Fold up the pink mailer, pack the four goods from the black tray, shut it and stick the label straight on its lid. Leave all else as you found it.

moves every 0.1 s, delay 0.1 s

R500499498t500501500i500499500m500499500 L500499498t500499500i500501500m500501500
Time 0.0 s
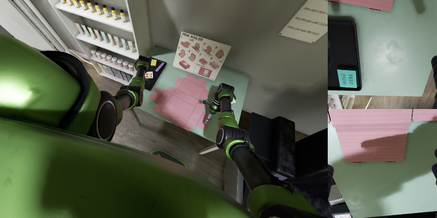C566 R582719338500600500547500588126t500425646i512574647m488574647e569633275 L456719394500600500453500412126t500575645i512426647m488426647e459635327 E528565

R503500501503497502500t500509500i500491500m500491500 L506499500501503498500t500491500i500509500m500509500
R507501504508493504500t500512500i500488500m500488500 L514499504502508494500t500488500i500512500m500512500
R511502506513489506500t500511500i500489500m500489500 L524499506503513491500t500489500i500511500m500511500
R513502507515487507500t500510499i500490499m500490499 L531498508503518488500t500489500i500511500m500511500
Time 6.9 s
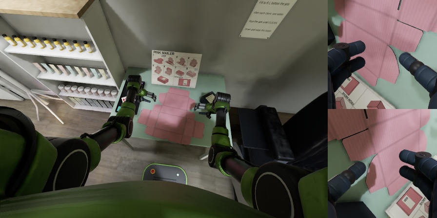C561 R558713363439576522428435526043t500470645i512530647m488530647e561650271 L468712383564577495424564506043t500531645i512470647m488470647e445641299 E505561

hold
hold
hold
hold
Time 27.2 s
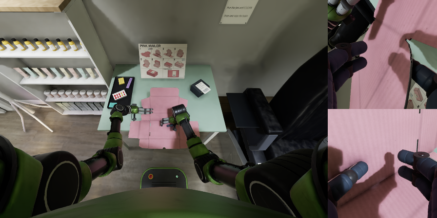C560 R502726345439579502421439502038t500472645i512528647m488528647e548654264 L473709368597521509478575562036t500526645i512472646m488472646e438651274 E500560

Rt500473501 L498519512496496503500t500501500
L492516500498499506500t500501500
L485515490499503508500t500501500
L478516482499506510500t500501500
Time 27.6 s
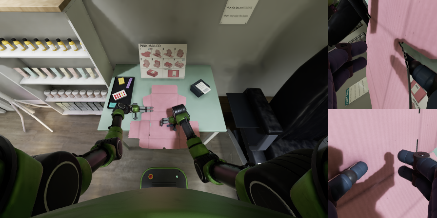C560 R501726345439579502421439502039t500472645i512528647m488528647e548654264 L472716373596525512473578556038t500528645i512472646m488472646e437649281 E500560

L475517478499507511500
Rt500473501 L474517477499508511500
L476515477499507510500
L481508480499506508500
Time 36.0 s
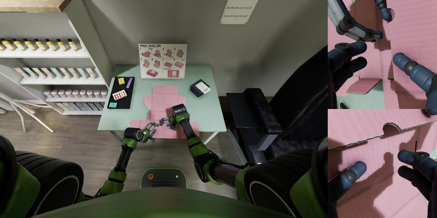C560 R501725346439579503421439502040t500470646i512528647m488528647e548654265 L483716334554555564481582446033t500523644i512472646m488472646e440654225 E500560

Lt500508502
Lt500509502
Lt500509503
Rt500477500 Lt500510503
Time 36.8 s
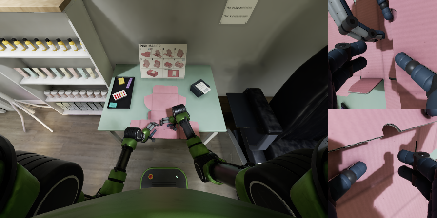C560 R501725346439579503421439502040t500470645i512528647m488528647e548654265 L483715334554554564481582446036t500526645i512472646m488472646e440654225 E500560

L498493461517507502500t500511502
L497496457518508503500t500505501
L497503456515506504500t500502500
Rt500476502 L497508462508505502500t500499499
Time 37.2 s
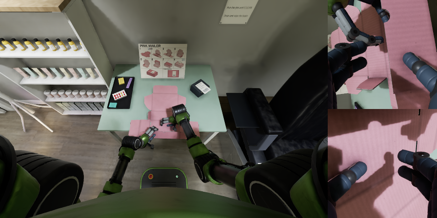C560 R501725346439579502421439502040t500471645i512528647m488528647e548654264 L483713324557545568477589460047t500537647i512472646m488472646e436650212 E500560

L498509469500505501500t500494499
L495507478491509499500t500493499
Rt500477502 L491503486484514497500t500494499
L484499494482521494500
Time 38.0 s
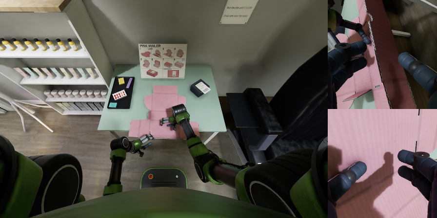C560 R501725346439579503421439502040t500471645i512528647m488528647e548654264 L473716311581546538470586459040t500530646i512472646m488472646e450652219 E500560

L455517498513524490500
L465516497513517493500
L479511497
hold
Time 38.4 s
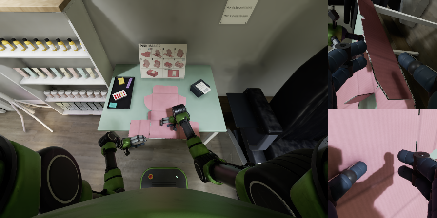C560 R501725345439579502421439502040t500471645i512528647m488528647e548654264 L462720310592533522473593475040t500530646i512472646m488472646e451655230 E500560

hold
hold
hold
hold
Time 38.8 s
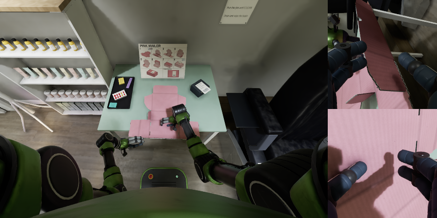C560 R501725346439579502421439502040t500471645i512528647m488528647e548654264 L459721310593531520473594480040t500530646i512472646m488472646e451655232 E500560

L500500500
L500500501
L496499508500502500500
L493498517500503500500
L491495525
L492493531500502500500
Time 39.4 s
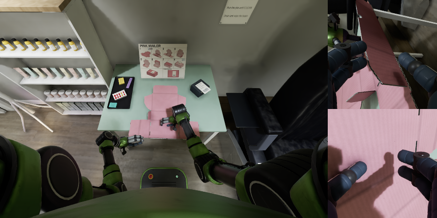C560 R501725346439579503421439502040t500471645i512528647m488528647e548654264 L458721313593531518472594481040t500530646i512472646m488472646e450655235 E500560

L497491533500502500500
L503490534500503500500
L510489532501503500500
L516490530503503501500t500499500
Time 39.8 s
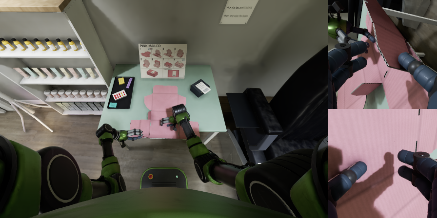C560 R501725346439579502421439502040t500471645i512528647m488528647e548654264 L458718324594531515472594482041t500530646i512472646m488472646e444656245 E500560

L522491525506503501500
L528492520509504501500
L532493514510505501500
Rt500477502 L535495508509507501500
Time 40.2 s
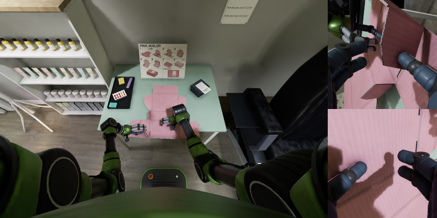C560 R501725345439579502421439502040t500471645i512528647m488528647e548654264 L465715331594531513470595490040t500530646i512472646m488472646e443656247 E500560

L536499502506510501500
L536502497503513500500
L534505491501515500500t500498499
L531508486500517499500
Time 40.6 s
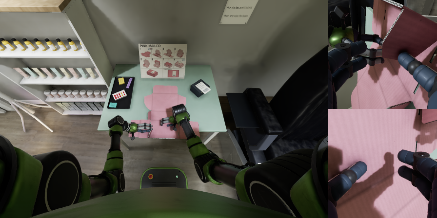C560 R501725346439579502421439502040t500471646i512528647m488528647e548654264 L476715331595531503469595499039t500529645i512472646m488472646e443656249 E500560

L527510481500518499500
L522511479500518498500
L515508484500513499500t500501501
L507504492500506499500
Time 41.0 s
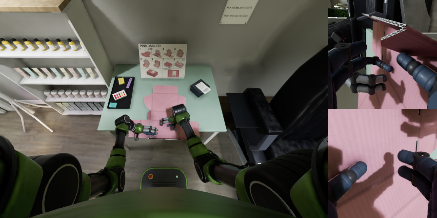C560 R501725345439579502421439502040t500471646i512528647m488528647e548654264 L483718325595530487471595504038t500527645i512472646m488472646e443656251 E500560

L496497505500496501500
L486492515500487501500t500501500
L476489520500481502500t500501500
L469489519500480501500
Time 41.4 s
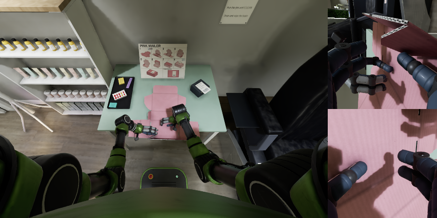C560 R501725345439579502421439502039t500471646i512528647m488528647e548654264 L480717328595530494470595502039t500529645i512472646m488472646e443656250 E500560

Rt500476502 L464491514500481501500t500501500
L463494507499483500500
L468498499498487499500
L474501492498493498500
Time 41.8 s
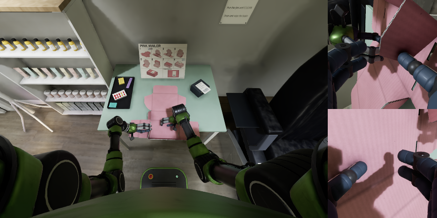C560 R501725346439579502421439502040t500471646i512528647m488528647e548654264 L469715332594531512470595495040t500529645i512472646m488472646e444656246 E500560

L477505483498497496500
L477508474500500494500
L473514467501501492500
L469519464503502491500
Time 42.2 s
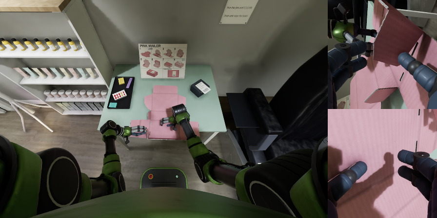C560 R501725345439579502421439502040t500471646i512528647m488528647e548654264 L461717325596525514475597494040t500529645i512472646m488472646e444656244 E500560

Rt500476501 L467524469505502492500
L468528477507502493500
L470530490510502496500
L471530500512501499500
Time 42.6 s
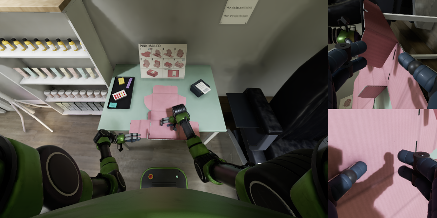C560 R501725346439579502421439502040t500471646i512528647m488528647e548654264 L451725317598516513484599501040t500529645i512472646m488472646e442656248 E500560

L473526511514501502500
L476522516514501505500
L483514514511501505500
hold
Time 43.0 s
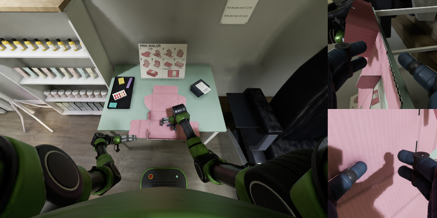C560 R502725345439579502421439502040t500471646i512528647m488528647e548654264 L443732320598516514482597516040t500529645i512472646m488472646e436655256 E500560

hold
hold
hold
hold
hold
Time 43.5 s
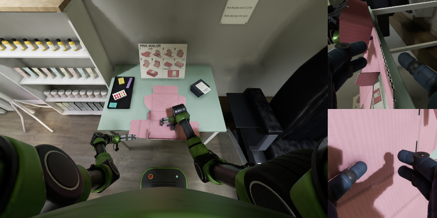C560 R502725346439579502421439502040t500471646i512528647m488528647e548654264 L442733321597518515480596518040t500529645i512472646m488472646e435655256 E500560

hold
L501500501
hold
hold
L501500501
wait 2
L501500500
hold
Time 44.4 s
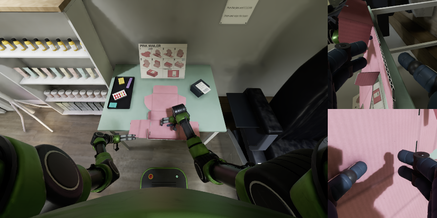C560 R502725345439579502421439502040t500471646i512528647m488528647e548654264 L442733322597518515480596518040t500529645i512472646m488472646e435655257 E500560

Rt500476501 L501500504
L501500511
Rt500476500 L501496515
L500489512
L499481507
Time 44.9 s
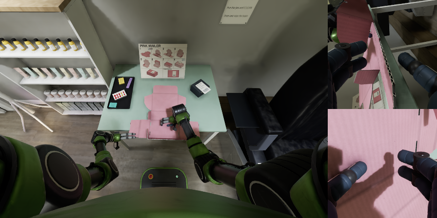C560 R502725345439579502421439502040t500471645i512528647m488528647e548654264 L442732325597518514480596518040t500529645i512472646m488472646e434655259 E500560

L499473503
L502468501
L505465500
Rt500477502 L508465501500500502500t500499500
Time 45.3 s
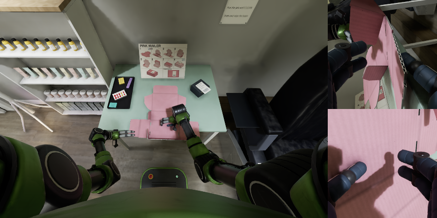C560 R501726345439579502421439502040t500471645i512528647m488528647e548654264 L442723326597518515479596518041t500530646i512472646m488472646e437655254 E500560

L512465501500500505500
L516466501499500508500
L520467501499500509500
L523470501499500510500t500498500
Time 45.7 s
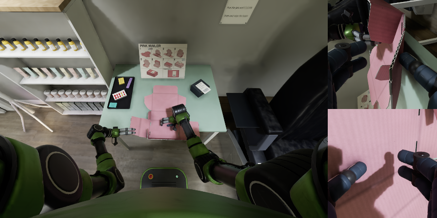C560 R501725345439579502421439502040t500471645i512528647m488528647e548654264 L446713326596526514472595517041t500530646i512472646m488472646e443656247 E500560

L526472501499500510500
L528475501499500510500t500497500
Rt500477503 L530477501498500510500
L531480501498500510500
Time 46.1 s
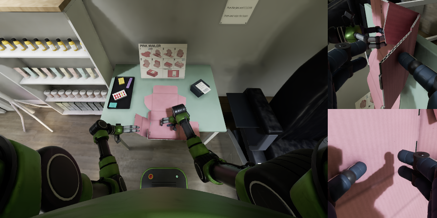C560 R501725345439579502421439502040t500471645i512528647m488528647e548654264 L453706327592535514463591515040t500529646i512472646m488472646e446656241 E500560

L533483501498500510500
L534486501499500510500t500499499
L535489501499500510500
L530492501499500508500
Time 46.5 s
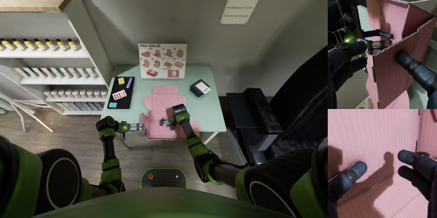C560 R501725346439579502421439502040t500471646i512528647m488528647e548654264 L464700327587548513451586513039t500529645i512472646m488472646e447655235 E500560

hold
L504499500500500501500
L487502500501500496500
L474507499502500492500
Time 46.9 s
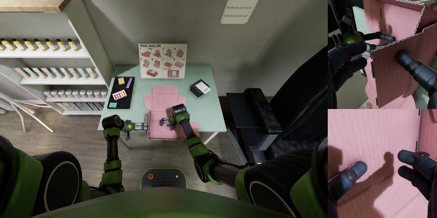C560 R501725346439579502421439502040t500471646i512528647m488528647e548654264 L467700327586550513448585513039t500529645i512472646m488472646e446655234 E500560

L466511499502500489500
Rt500476501 L463515499502500488500
L463519499502500487500t500500501
L465523499502500487500
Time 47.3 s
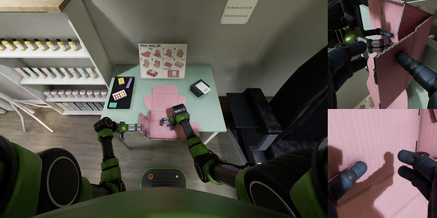C560 R501725346439579502421439502040t500471646i512528647m488528647e548654264 L458703327590540514458589515039t500528645i512472646m488472646e447656237 E500560

L468527498502500488500t500501501
R502505496 L472528498502500488500
R502497496 L476529498502500489500
R506493497500499502500 L477519495500499493500
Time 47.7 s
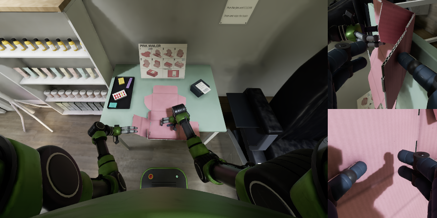C560 R501725345439579502421439502042t500469646i512528647m488528647e548654264 L447712327596525514473595517040t500529646i512472646m488472646e443656246 E500560

R514492498500497503500 L476502489498497501500
R525494503501496504500t500484500 L475485483496495508500
R537495507502495505500t500490500 L478474480495494513500
R548495513503494506500t500495500 L485469483494494515500
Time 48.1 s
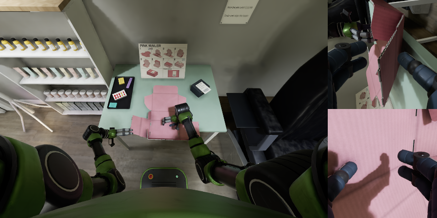C560 R506722345437577500423437499055t500456647i512528647m488528647e550654262 L440712323595527517470595514040t500529646i512472646m488472646e443656246 E500560

R557494519503493507500t500501500 L494469489494495516500
R562492525504492508500t500505500 L506472496493496516500
R564491528504492508500t500513499 L517475503493497516500
R564492531504492509500t500514499 L531479510492498517500
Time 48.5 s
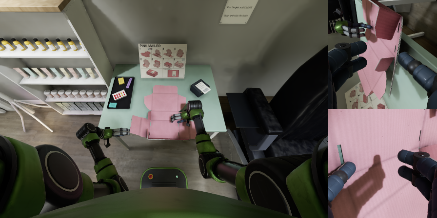C560 R525720353430571497429430490052t500459647i512528647m488528647e554653268 L438702320586547520452587504040t500529646i512472646m488472646e448656238 E500560

R562493533504491510500t500512499 L544484516493499517500
R555496534505490510500t500507499 L555491520493500517500
R545500534505490510500t500503499 L562498524494500517500
R533506532505490509500 L566505526494501516500
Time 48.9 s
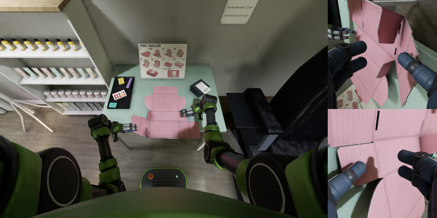C560 R542718364423563492439423480040t500471646i512528647m488528647e560648282 L453699326575564515436576497040t500529646i512472646m488472646e446656235 E500560

R521511531505491509500 L567512527495502515500
R512512524504493507500 L566520525495504514500
R505508515 L563526524496504513500
R498506505 L559532521496505512500
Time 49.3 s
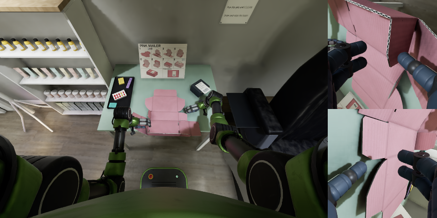C560 R547722372418556487449419472040t500471645i512528647m488528647e566638298 L474704334564576509424564495040t500529646i512472646m488472646e443656244 E500560

R489508498 L553536519497505511500
R482509493 L546539515498505511500
R479508489500500500500 L538540512498505510500
R478505487 L528537508499504508500
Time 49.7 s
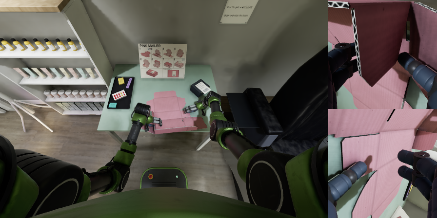C560 R544724371418556487449419471040t500471645i512528647m488528647e565638298 L487715340555583503417555497040t500529646i512472646m488472646e446655254 E500560

R479502485 L518532505499503505500
R481498484 L510526502500502503500t500500499
R487492485500500501500 L504521501
R491484486500500502500t500497501 L501516499
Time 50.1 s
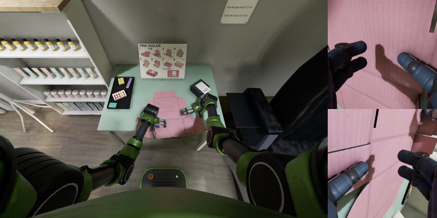C560 R538724367418556488449419471038t500472645i512528647m488528647e561644290 L493726342550586500414550499039t500528645i512472646m488472646e450654262 E500560

R494477486499500503500 L500509499t500501500
R492473485t500499500
R489474484500500500500 Lt500506502
R483478483500500497500t500501500 Lt500508503
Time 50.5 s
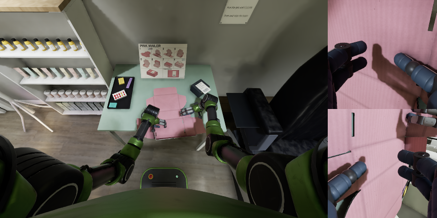C560 R536717363417555488450418471040t500470646i512528647m488528647e560648283 L493727342549587501413549499034t500524643i512472646m488472646e451654263 E500560

R477483482501500495500 Lt500509503
R472488483501500492500 Lt500510504
R468493486502500491500 Lt500512504
R465497490501500490500 Lt500513504
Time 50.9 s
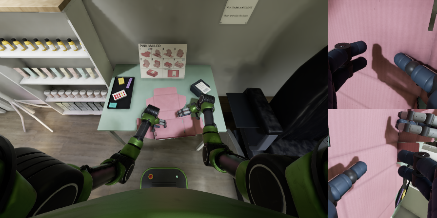C560 R529713359421560488445422471040t500471646i512528647m488528647e557651276 L493727342549587501413549499034t500524644i512472646m488472646e451654263 E500560

R465502493502500489500 Lt500513504
R465507497502500489500 Lt500514503
R467512499502500489500 Lt500515503
R470517502501500489500 Lt500516503
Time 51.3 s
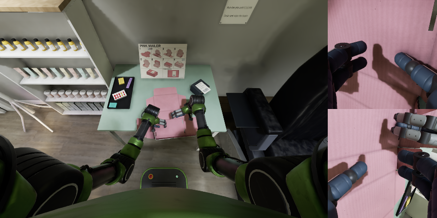C560 R517714357430571490435431469039t500471646i512528647m488528647e552652272 L493727343549587501413549499035t500525645i512472646m488472646e451654263 E500560

R474521504501500489500 Lt500517503
R480520504502500491500 Lt500517503
Lt500518503
R499501500501500499500 Lt500519503
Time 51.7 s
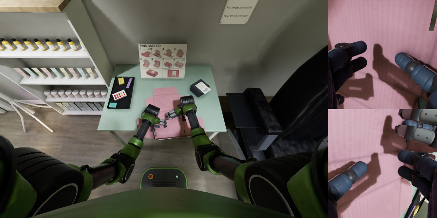C560 R510721358437577491428438468039t500471646i512528647m488528647e549651274 L494727343549587501413549499036t500525645i512472646m488472646e451654263 E500560

R511487497499500505500 Lt500520503
R522479495498500509500 Lt500520503
R530477496498500512500 Lt500521503
R537481499498500514500 Lt500521503
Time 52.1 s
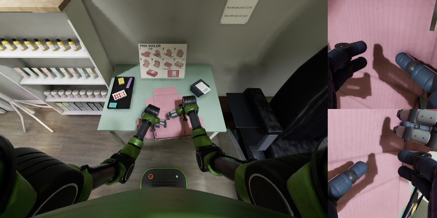C560 R515716357432573490433433469039t500471646i512528647m488528647e551652272 L494727343549587501413549499037t500526645i512472646m488472646e451654264 E500560

R542487502498500515500 Lt500522503
R543494506498500515500
R541500511498500513500 Lt500522502
R532503512499500510500 Lt500523502
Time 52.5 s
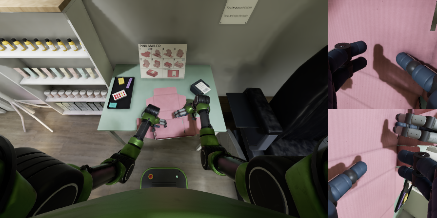C560 R526713358423562488443423470039t500471646i512528647m488528647e554652273 L494726343549587501413549499037t500527645i512472646m488472646e451654264 E500560

R520503508
R509502504500500503500 Lt500523502
Lt500523502
Lt500524502
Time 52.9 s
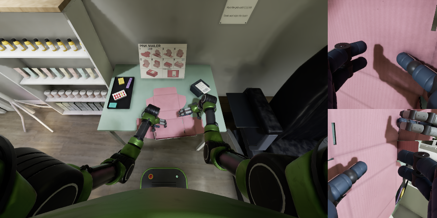C560 R532713360418556488449419471039t500471646i512528647m488528647e558650278 L494726343549587501413549499038t500528645i512472646m488472646e451654264 E500560

R499499500
hold
R499501502498501496500t500506500i500494500m500494500
R500503506495502489500 Lt500525502
R500505510493503482500t500506500i500494500m500494500
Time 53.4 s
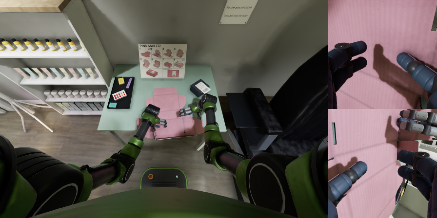C560 R532714361419558488447420472034t500474646i512526647m488525647e558650279 L494726343549587501413549499038t500528645i512472646m488472646e451654264 E500560

R501506512492504477500t500506500i500494500m500494500
R501507512491505475500t500506500i500494500m500494500 Lt500525502
R501506513491505475500t500506500i500494500m500494500
R501507513491505475500t500506500i500494500m500494500 Lt500526502
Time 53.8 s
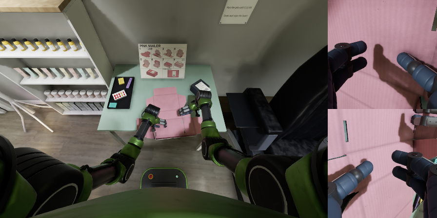C560 R533716364434574485429433481020t500481646i512518647m488518647e554647285 L494726343549587501413549499038t500528645i512472646m488472646e451654264 E500560

R501507514491505475500t500506500i500494500m500494500
R501507513491505475500t500506500i500494500m500494500
R500507513492505475500t500506500i500494500m500494500
R500505511493504479500t500506500i500494500m500494500 Lt500526501
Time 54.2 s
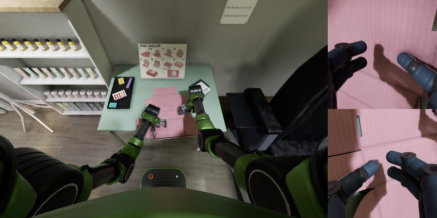C560 R534719368452586481414450491008t500487646i512513647m488513647e551643293 L494726343549587501413549499039t500528646i512472646m488472646e451654264 E500560

R500503507496503486500t500506500i500494500m500494500
Rt500504498i500496498m500496498 Lt500527501
Rt500514493i500489495m500489495
Rt500523486i500481490m500481490
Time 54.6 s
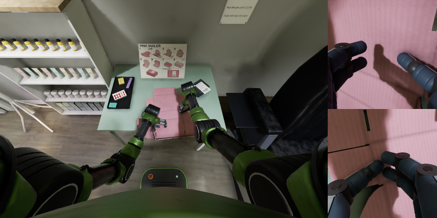C560 R535720370468592477406466497000t500495645i512506646m488505646e547638300 L494726343549587501413549499039t500528645i512472646m488472646e451654263 E500560

Rt500525484i500479489m500479489
R499499496502502499500t500517490i500485493m500485493
R498496487506505498500t500509495i500492496m500491496
R498495478510508497500t500502499i500497499m500497499
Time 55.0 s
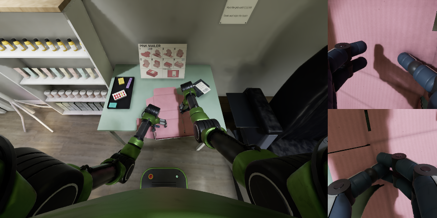C560 R535720370468592478406467497000t500500642i512501645m488501645e547638300 L494726343549587501413549499039t500529645i512472646m488472646e451654264 E500560

R498495472513510497500t500496502i500502501m500502501 Lt500527501
R498498470514511497500t500497501i500502501
R497502469514511497500m500502500
R496506471516512497500t500498500i500501500
